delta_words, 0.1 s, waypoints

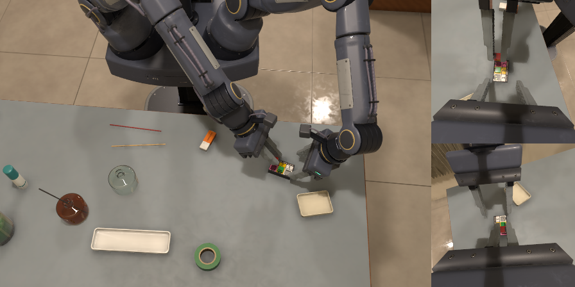R 110 982 534, 56 79 -24, -39 0 -92, 13. L 170 1007 526, -46 87 19, 39 1 92, 58. Camera 1054, -3 86 51, 100 4 0

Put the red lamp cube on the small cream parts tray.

R right 40 up 10 near 50 cw 6 close 12 L right 80 up 40 near 10 tipaway 0
